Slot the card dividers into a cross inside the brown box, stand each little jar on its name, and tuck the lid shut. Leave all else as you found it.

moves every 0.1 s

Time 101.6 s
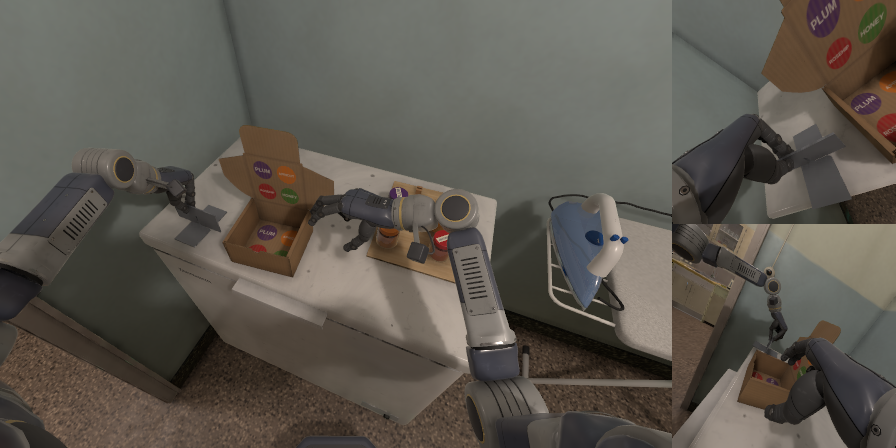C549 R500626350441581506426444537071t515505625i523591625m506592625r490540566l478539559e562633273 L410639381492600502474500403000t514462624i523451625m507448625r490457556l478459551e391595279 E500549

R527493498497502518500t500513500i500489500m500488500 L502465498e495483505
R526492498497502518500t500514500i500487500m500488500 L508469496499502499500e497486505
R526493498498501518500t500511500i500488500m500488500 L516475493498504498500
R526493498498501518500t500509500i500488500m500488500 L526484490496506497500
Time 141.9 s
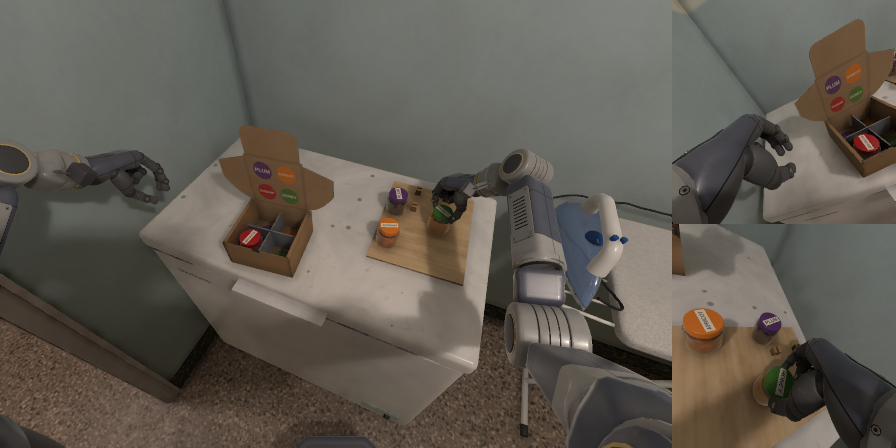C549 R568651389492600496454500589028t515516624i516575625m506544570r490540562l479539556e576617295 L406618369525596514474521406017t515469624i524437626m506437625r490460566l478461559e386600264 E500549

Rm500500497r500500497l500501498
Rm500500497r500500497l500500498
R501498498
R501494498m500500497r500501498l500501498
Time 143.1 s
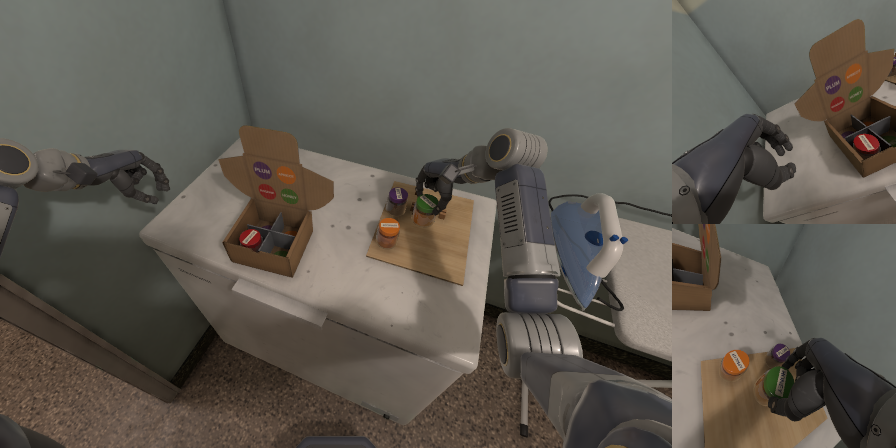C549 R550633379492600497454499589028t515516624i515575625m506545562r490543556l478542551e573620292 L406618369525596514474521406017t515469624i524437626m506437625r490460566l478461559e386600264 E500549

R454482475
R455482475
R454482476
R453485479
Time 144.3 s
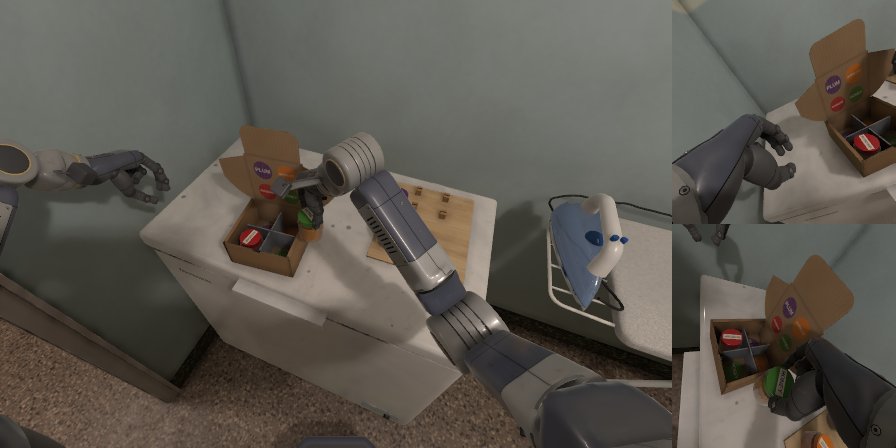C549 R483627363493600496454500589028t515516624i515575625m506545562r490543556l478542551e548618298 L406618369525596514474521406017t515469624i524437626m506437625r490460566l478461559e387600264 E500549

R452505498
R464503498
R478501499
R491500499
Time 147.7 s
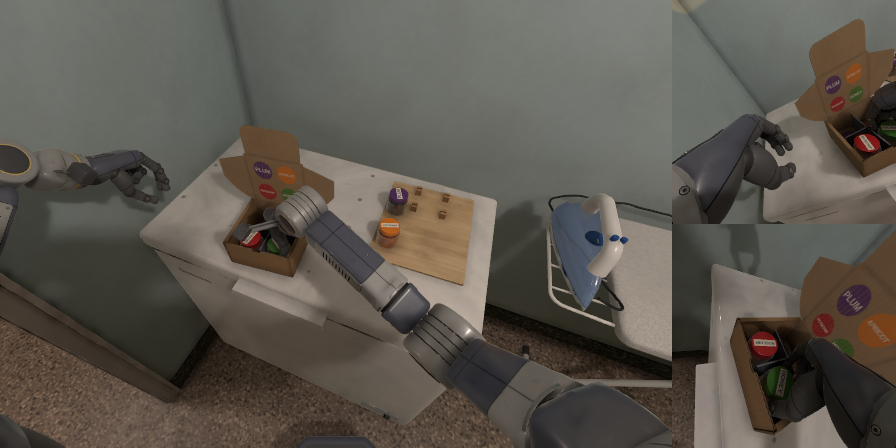C549 R465652363492600496454500589034t515513625i515580625m506543574r490541564l478539559e541621293 L406618369525596514474521406017t515469624i524437626m506437625r490460566l478461559e387600264 E500549

R502499499r500500502
hold
Rr500499501
Rr500499501
hold
R501496498
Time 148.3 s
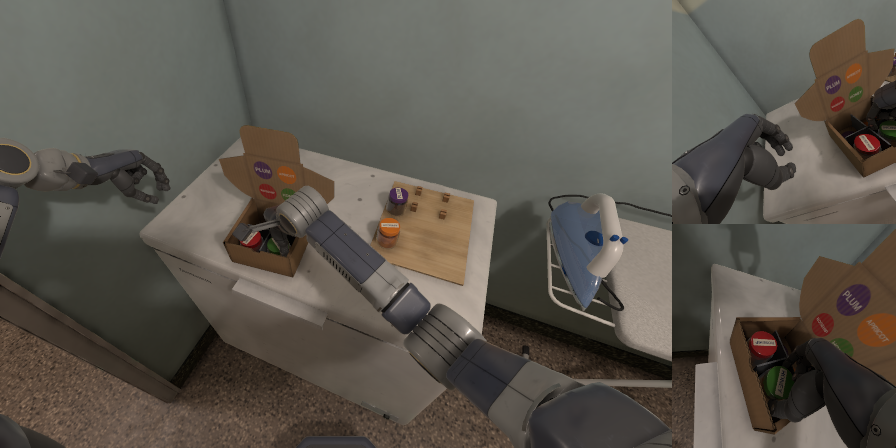C549 R466652363492600496454500589034t515513625i515581625m506543574r490540566l478539559e541621293 L406618369525596514474521406017t515469624i524437626m506437625r490460566l478461559e387600264 E500549

R501491498
R502484499
R505477500500499499500
R514477499502498498500t500494500i500506500
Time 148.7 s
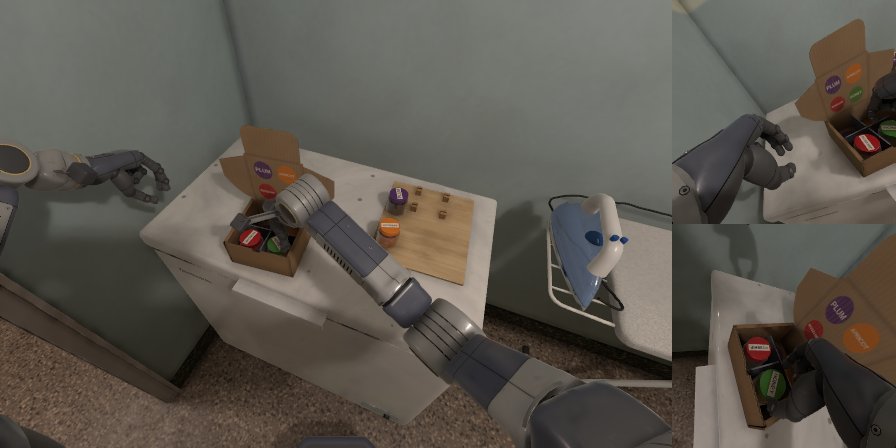C549 R467645363493600497453499588034t515512625i515581625m506543574r490540566l479539559e541619294 L406618369525596514474521406017t515469624i524437626m506437625r490460566l478461559e387600264 E500549

R526483499504496496500
R538492499505493494500i500505500
R547498499507492492500e528510492
R552501499508492492500
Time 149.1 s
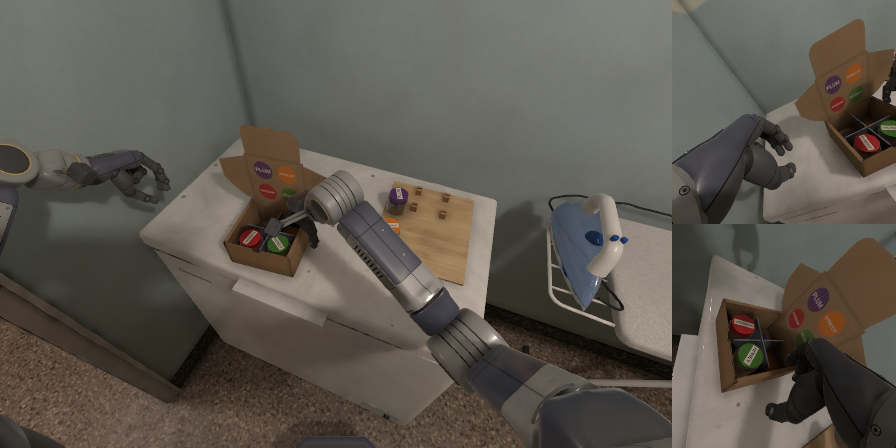C549 R485642363503600506444496583043t515507625i515587625m506543574r490540566l479539559e550623292 L406618369525596514474521406017t515469624i524437626m506437625r490460566l478461559e387600264 E500549

R552501499507491492500
R550501502507491491500
R549502506507491491500
R545502513507491492500
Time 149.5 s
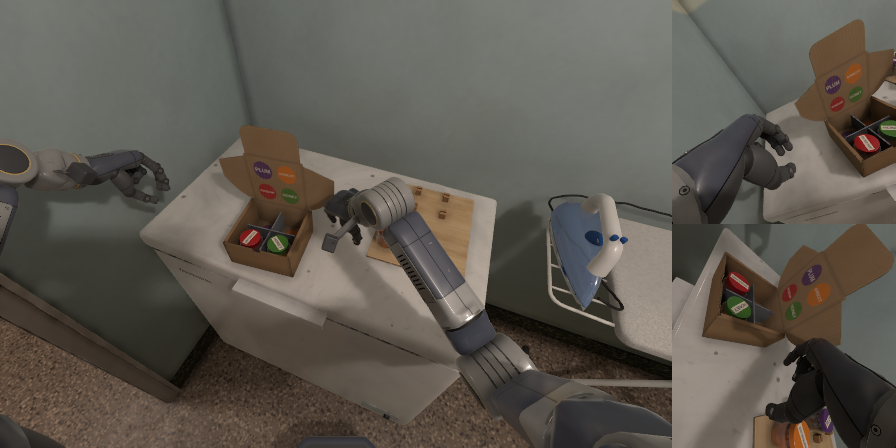C549 R507643367513597519433495574043t515507625i515587625m506543574r490540566l479539559e561628285 L406618369525596514474521406017t515469624i524437626m506437625r490460566l478461559e387600264 E500549

R541501523508492492500
R537500532508492491500
R535500536508491491500
R534500537508491492500
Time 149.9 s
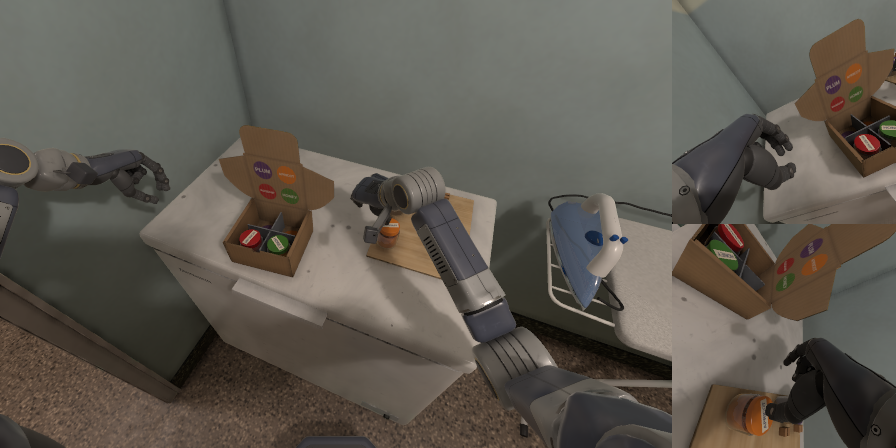C549 R523643382522592533423496564043t515507625i515587625m506543574r490540566l479539559e567626287 L406618369525596514474521406017t515469624i524437626m506437625r490460566l478461559e387600264 E500549

R534500537508491492500
R534499537508492492500
R533500535508492492500
R528500529507493493500
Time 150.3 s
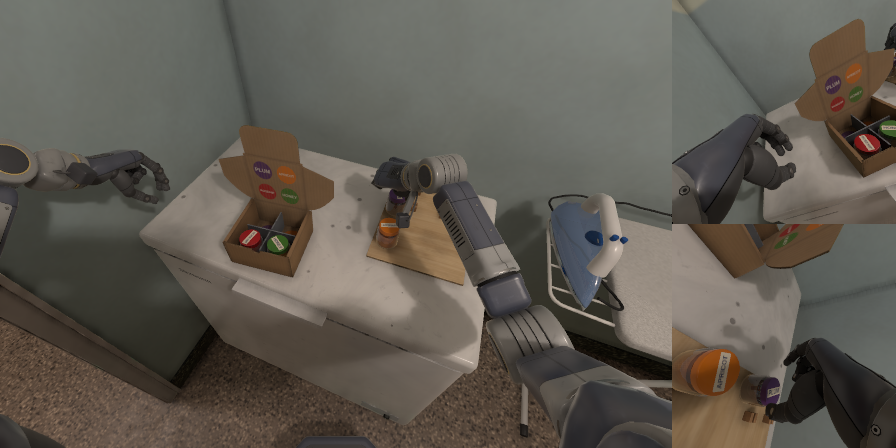C549 R537643399528584546415499553043t515507625i515587625m506543574r490540566l479539559e571619293 L406618369525596514474521406017t515469624i524437626m506437625r490460566l478461559e386600264 E500549

R520499520505495495500
R511499511
R504499503501499499500
hold
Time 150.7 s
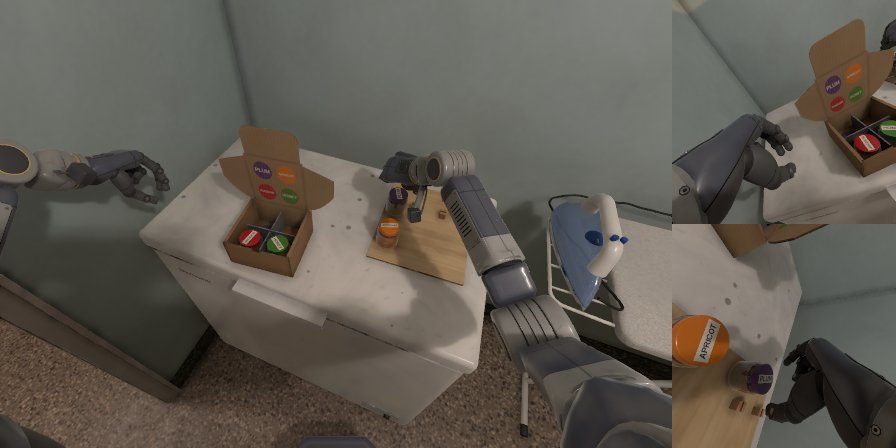C549 R541643404529582550413501550043t515507625i515587625m506543574r490540566l479539559e573616296 L406618369525596514474521406017t515469624i524437626m506437625r490460566l478461559e386600264 E500549

hold
hold
hold
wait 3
R500504499t500502500i500498500
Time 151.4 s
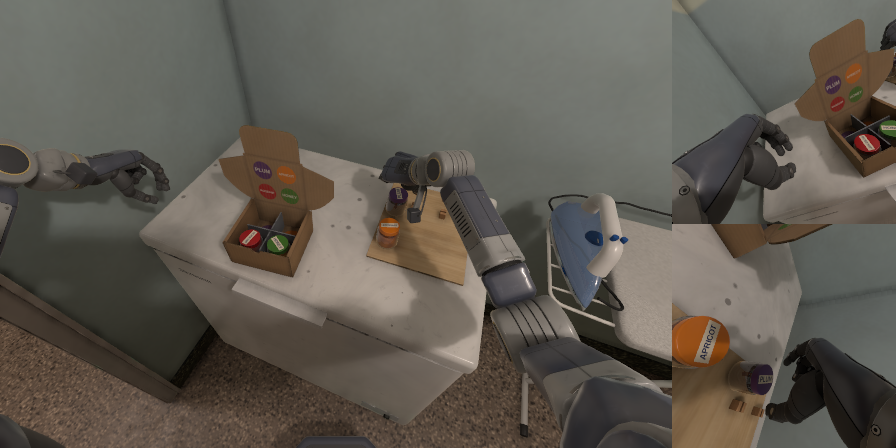C549 R541643404529582550413500550043t515507625i515587625m506543574r490540566l479539559e573617296 L406618369525596514474521406017t515469624i524437626m506437625r490460566l478461559e386600264 E500549

R500509499t500507500i500493500m500500498r500500499l500500499
R501514498t500502500i500498500m500501500r499500500l500499500
R501516498t500507500i500493500m500500499r500500499l500500499
R500514499t500498500i500502500m500500501r500500501l501500501
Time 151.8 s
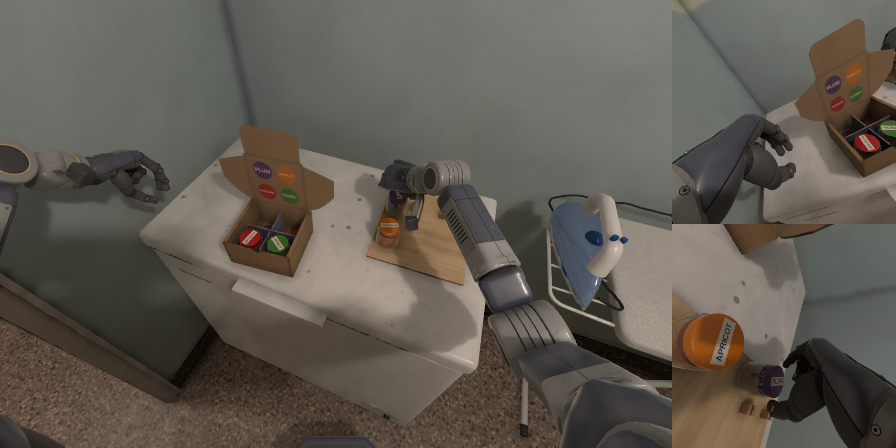C549 R541649404529582549413500550034t515513625i515581626m506544574r490540565l478539559e572618295 L406618369525596514474521406017t515469624i524437626m506437625r490460566l478461559e386600264 E500549

R500510499501500501500t500498500
R501505499
hold
hold
Rt500504500i500496500
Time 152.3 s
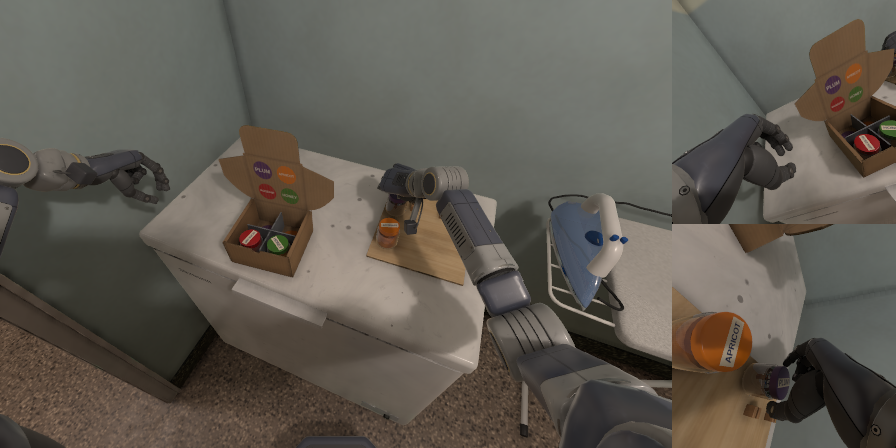C549 R541651404528582550413499550039t515510625i515584626m506544574r490540566l479539560e571619294 L406618369525596514474521406017t515469624i524437626m506437625r490460566l478461559e386600264 E500549

hold
Rt500504500i500495500
Rt500504500i500495500
Ri500495500
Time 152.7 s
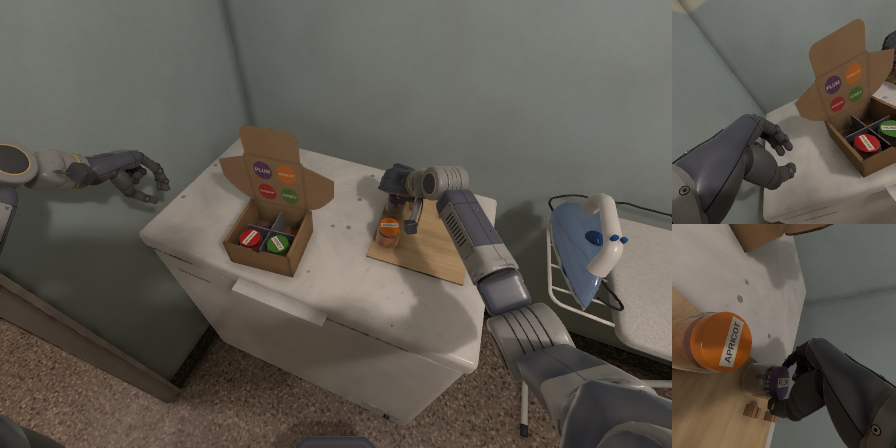C549 R541651404528582550413499550031t515515625i515578626m506544574r490540566l479539560e572619294 L406618369525596514474521406017t515469624i524437626m506437625r490460566l478461559e386600264 E500549

Rt500503500i500495500
Rt500501500i500498500
Rt501506499i501494499m500500499r500500499l500500499
Rt501512498i501488498m500500497r500500497l500500497
Rt501515497i502485497
Rt501514498m500500497r500500497l501500497
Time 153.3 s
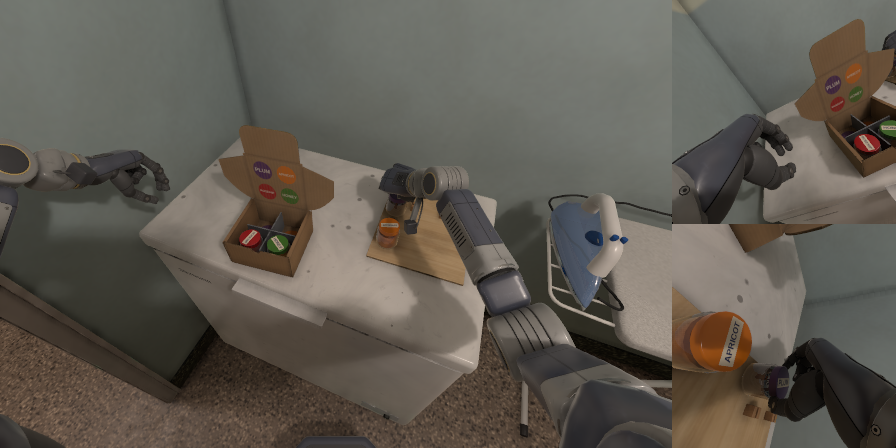C549 R541651404528582550413499550028t515516624i515576625m506544571r490540564l479539557e571619294 L406618369525596514474521406017t515469624i524437626m506437625r490460566l478461559e386600264 E500549

Rt501515498i502484497m500500497r500500497l501501498
Rm500500497r500500497l501501498
Rm500500497r500500497l500500498
hold
Ri501485498m500500497r500501497l500500498
R501495498
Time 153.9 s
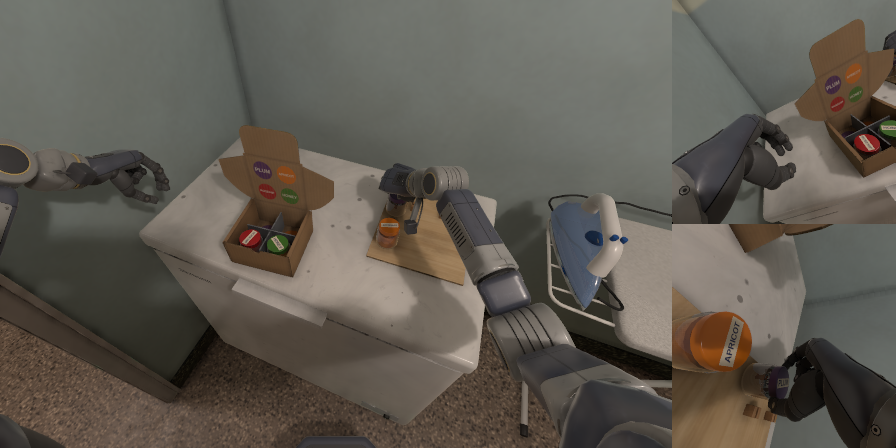C549 R541651404528582550413499550028t515516624i515575625m506544567r490540559l479540554e572619294 L406618369525596514474521406017t515469624i524437626m506437625r490460566l478461559e386600264 E500549

R500488498m500500497r500501498l500501498
R499479498500500500500
R497472495500499500500i502485497m500501498r499501498
R491471486500496500500
